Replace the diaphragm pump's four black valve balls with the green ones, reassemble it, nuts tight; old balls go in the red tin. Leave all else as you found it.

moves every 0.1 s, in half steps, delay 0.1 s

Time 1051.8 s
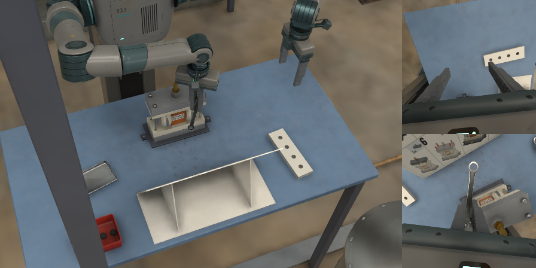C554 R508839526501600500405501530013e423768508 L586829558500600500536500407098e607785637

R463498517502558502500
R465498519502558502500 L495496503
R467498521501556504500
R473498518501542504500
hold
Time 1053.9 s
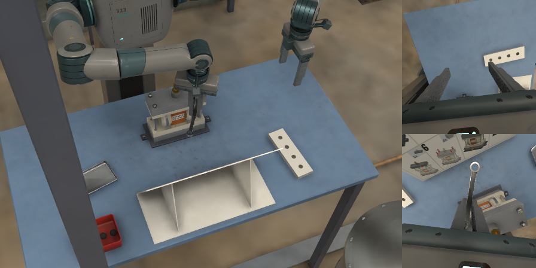C554 R509839520499600500401499513013e425771508 L587829558500600500536500407098e607785637

R559498508500416498500
R560498517500416500500
R559498523500416498500e564518521
R555498528498418500500
R549498535500418498500
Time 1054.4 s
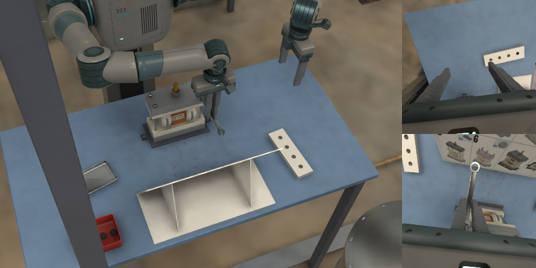C554 R522839521499600500410500456013e437776511 L586829558500600500536500407098e607785637

R544498543500416500500
R540498548500416500500
R535498551500416500500
R530498557500418498500
R521498562500418498500
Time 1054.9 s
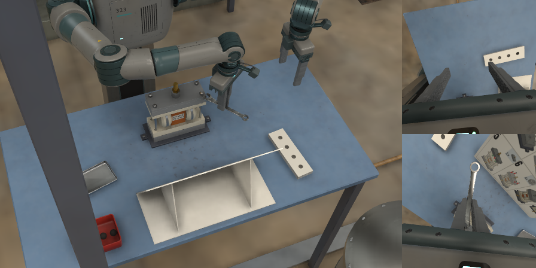C554 R531839529499600500450500413013e448778515 L586829558500600500536500407098e607785637

R514498561500422498500
R503498547500444500500
R494498527500468500500
hold
hold
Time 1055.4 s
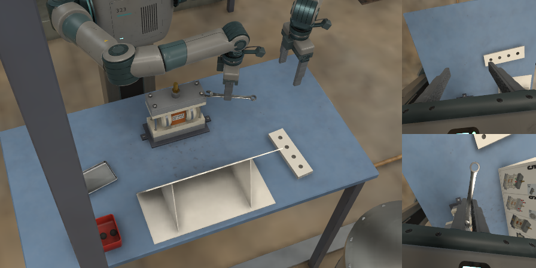C554 R534839540500600500496500400013e452780518 L586829558500600500536500407098e607785637

R494496501
hold
hold
hold
R492498499500502500500
R488498498
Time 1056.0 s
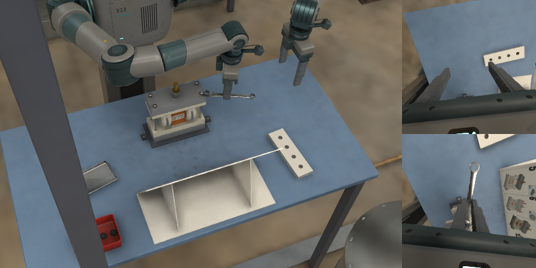C554 R534839540500600500497500400013e452780518 L586829558500600500536500407098e607785637

R484498496
R482498495
R484498500
R485498504
R489498505
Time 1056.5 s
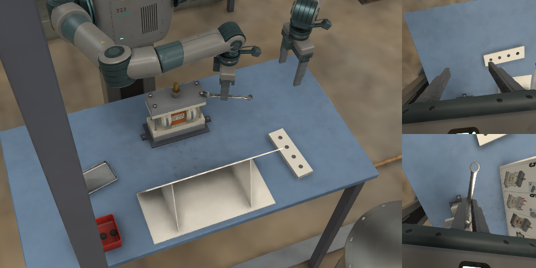C554 R531839539500600500496500400013e450780516 L586829558500600500536500407098e607785637

hold
hold
hold
R492496503
R485496506
hold
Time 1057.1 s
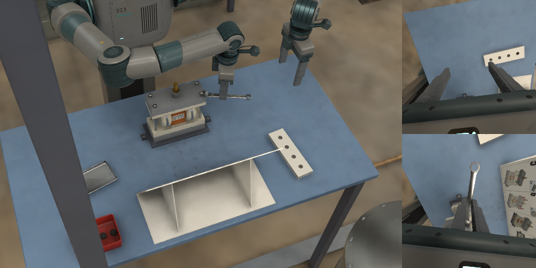C554 R530839540500600500496500400013e449780516 L586829558500600500536500407098e607785637

R488498502500502500500
R493498493500516500500
R492498483500532500500e494492499
R491498477500544500500
R488496472498552500500
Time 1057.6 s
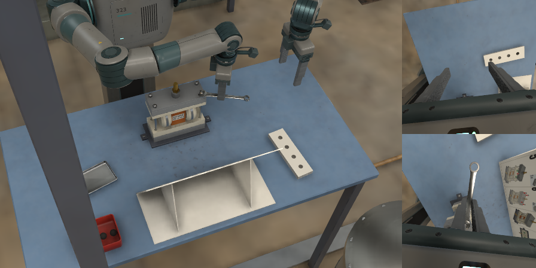C554 R529839539500600501488501401013e448780515 L586829558500600500536500407098e607785637

R485496465498558500500
R483498461498560500500
R479498461498562502500
R477498460496562501500
R473498462496560501500
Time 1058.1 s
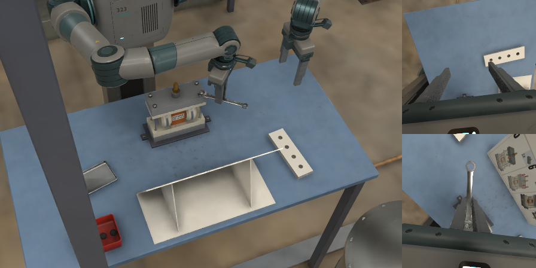C554 R528839535501600502453502412015e444778513 L587829559500600500536500407098e607785637

R471498464496560501500
R467498463496560501500
R465498465495562503500
R460498466495562503500
R458498468495560503500
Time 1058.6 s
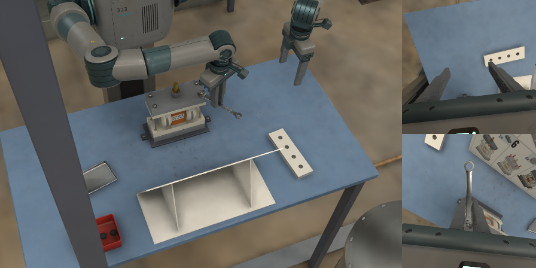C554 R525839531502600502428502431016e440777512 L587829559499600500536500407098e607784637

R456498469497560506500e476480497
R453498473497560506500
R451498475497562506500
R449498478497562508500
R446498480497560508500
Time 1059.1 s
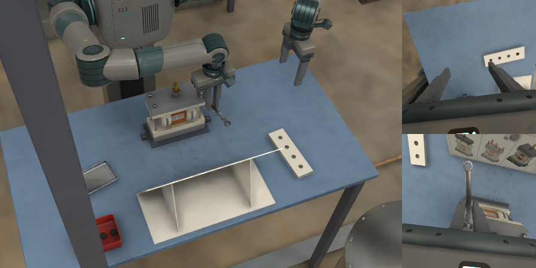C554 R521839527503600502408504461017e434774510 L587829558499600500536500407098e607784637

R446498484497558508500
R451498487497544508500
hold
hold
hold
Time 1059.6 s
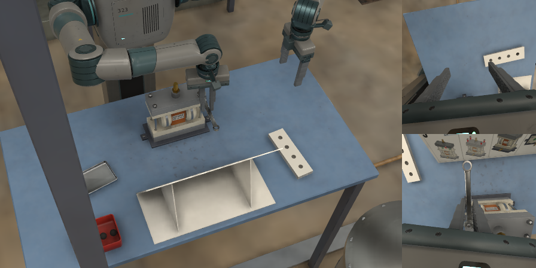C554 R517839526504600501401504486017e429772508 L587829558499600500536500407098e607784637

R469498493499510510500
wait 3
R479498495499494510500
R486498496499480510500
R494498499499468510500
R500498500497466508500
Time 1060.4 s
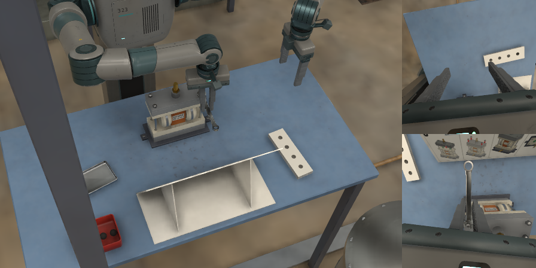C554 R517839526503600501402503478015e431773509 L586829558500600500536500407098e607784637

R501498492497476506500
R500498484
R498498473
R498496473
R497476479
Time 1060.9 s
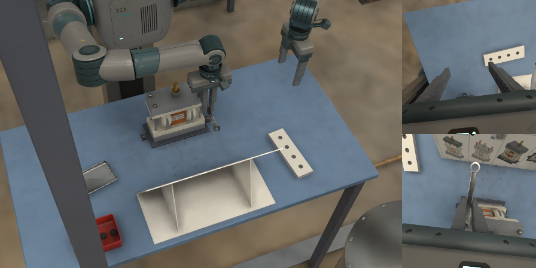C554 R518839524501600500406501466013e433774510 L586829558500600500536500407098e607785637

R497450490
R498418498
R492400499500498500500e501450522
R463408489500490500500
R429430476500482500500
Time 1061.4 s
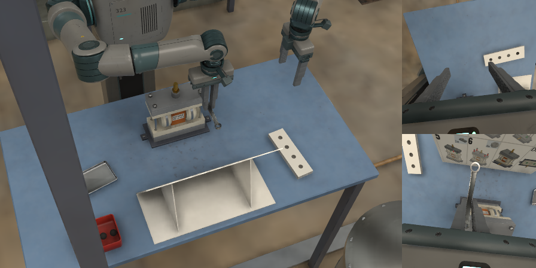C554 R518829521500600500406500465013e434769512 L586829558500600500536500407098e607785637

R396460463500474500500
R379482456502470500500
R373496454502470500500
R377508456502470502500e389522468
R404538466500476502500e411532471
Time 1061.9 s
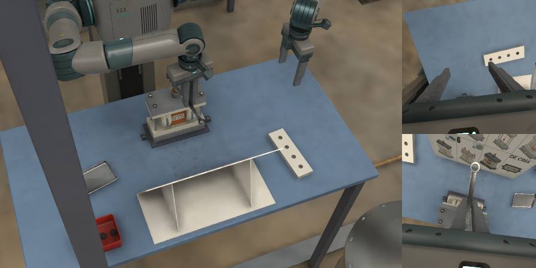C554 R500820514500600500413500450013e416767507 L586829558500600500536500407098e607785637

R432566478500482502500e439542475
R465584491
R484584496
R492568499
R496550501
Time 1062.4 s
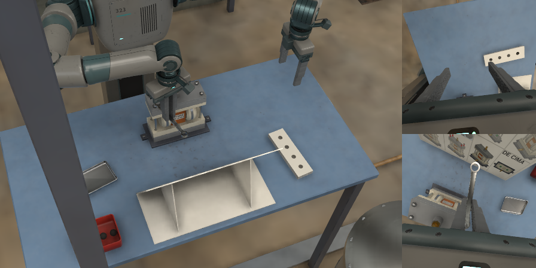C554 R487832509500600500420500440013e403775502 L586829558500600500536500407098e607785637

R495528503
hold
hold
hold
R498498500
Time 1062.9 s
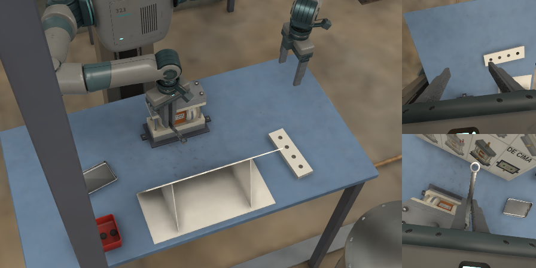C554 R486839509500600500420500440013e402779500 L586829558500600500536500407098e607785637

hold
hold
R493498503
R491498507
R487498508
R486498510
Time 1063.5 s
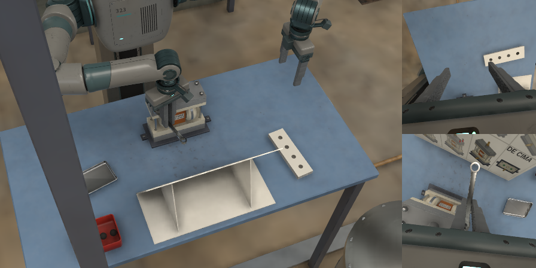C554 R486839509500600500420500440013e402779500 L586829558500600500536500407098e607785637

R488498510
R492498513
hold
hold
hold
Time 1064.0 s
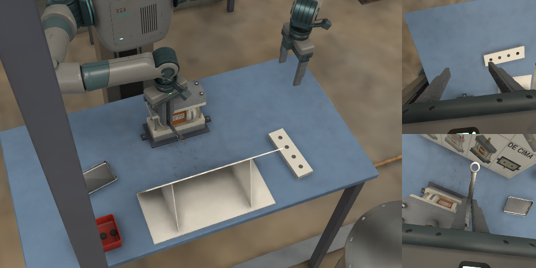C554 R485839511500600500420500440013e401778500 L586829558500600500536500407098e607785637

hold
R495498507
R492498513
R492496513
R493496509500502500500
R488498500500516500500
R481498493500530500500
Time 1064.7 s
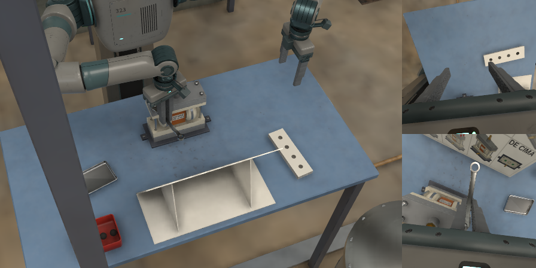C554 R484839513500600500420500440013e400778500 L586829558500600500536500407098e607785637

R475498490500542500500e478492501
R471498490500548500500e475488503
R469498492500552500500
R469498493500552500500
R468498495498552502500
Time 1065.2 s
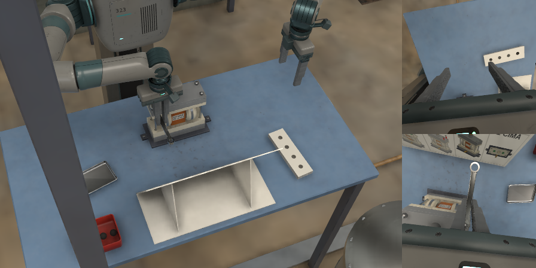C554 R480839511500600500407501463013e395777500 L586829558500600500536500407098e607785637

R466496497500552502500
R466496499500552502500
R465496501500552502500
R465496503500552502500
R465496505500552500500e475486507
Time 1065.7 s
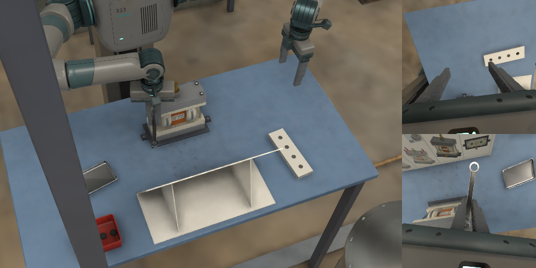C554 R475839510500600500400500497013e390775501 L586829558500600500536500407098e607785637

R465496507500554500500
R466496509500554500500
R466496511500554502500
R466496513500554502500
R467496518500554502500
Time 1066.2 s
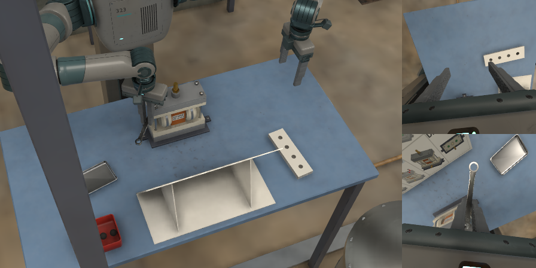C554 R469839511501600500405501532013e384773502 L586829558500600500536500407098e607785637

R467496520500556502500
R469496522502556502500e482482510
R470498524502556502500e484480510
R472496526502556502500
R472496528502556502500
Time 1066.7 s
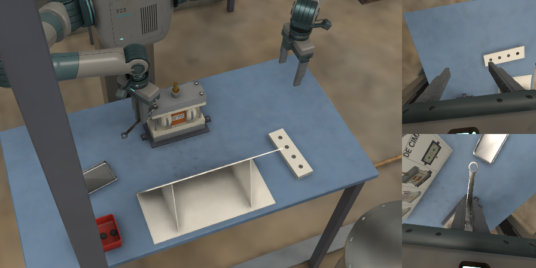C554 R464839514501600499424501565013e378769505 L586829558500600500536500407098e607785637

R473496531502556502500
R475496531502558502500
R477496533502558502500
R479496535504558503500
R482496538504558503500e499478510
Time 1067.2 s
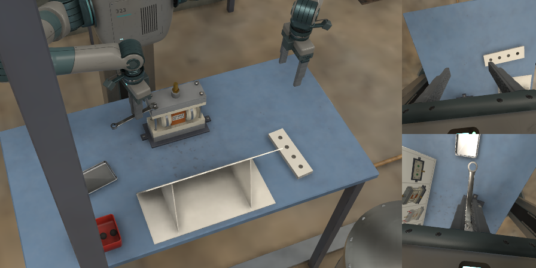C554 R461839518501600499448501585014e376766506 L586829558500600500536500407098e607785638

R484496538504558503500e500474512
R486496540504558503500
R488496543504558501500
R492496543504558501500
R494496544504558501500
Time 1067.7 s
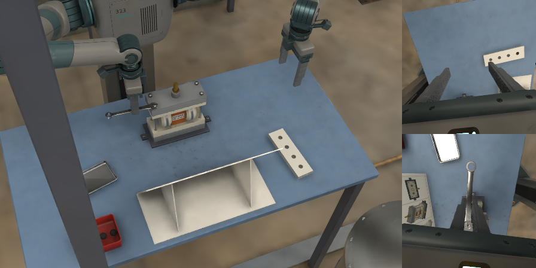C554 R459839522501600498481502598015e375762508 L586829558500600500536500407098e607785638

R497496546506558501500
R499496546506558501500
R503496549506558501500
R505498547506558501500e523472511
R509498548506560501500
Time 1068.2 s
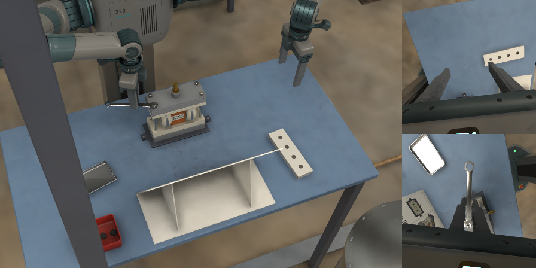C554 R458839528500600498520502598016e377756511 L586829558500600500536500407098e607785638

R513498548506558501500
R515496549506558501500
R518496547506556499500
R516496541506544499500
hold
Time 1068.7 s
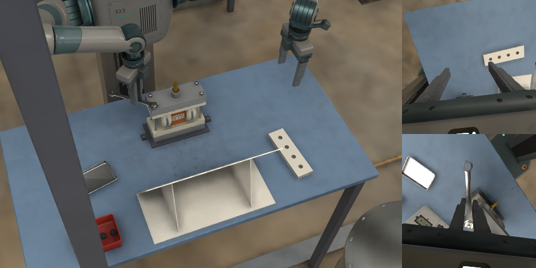C554 R459839532499600497549503587017e381751514 L586829557500600500536500407098e607785638

hold
hold
hold
R505496519508492497500
R500496512508476497500
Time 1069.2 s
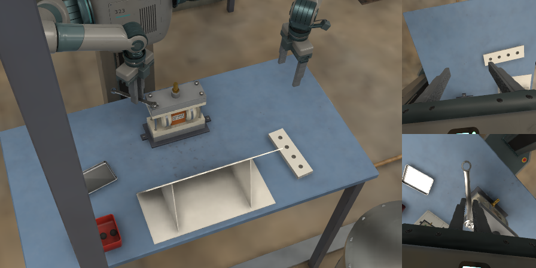C554 R460839533499600497557504582018e382749515 L586829557500600500536500407098e607785638

R497496504508462497500
R492498497506460499500e480530485
R488498500504472499500
R481498505
R476498513502494498500
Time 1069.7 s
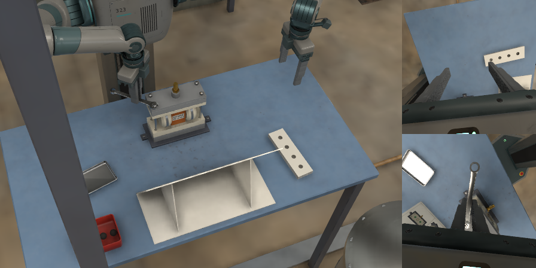C554 R459839533499600499536501593013e379753512 L586829559500600500536500407098e607785638

R476494515
R482470514
R491442509
R499408508502502500500
R510392514502506500500e503452533
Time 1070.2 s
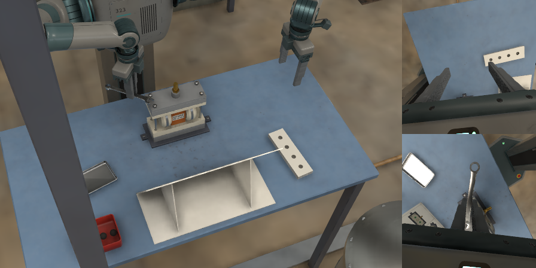C554 R456834535500600500534500594013e375753514 L586829558500600500536500407098e607785637

R539410536500520500500e541438536
R572440563500532502500e585428538
R597472585500544502500
R610488594500548500500
R611496597500550498500
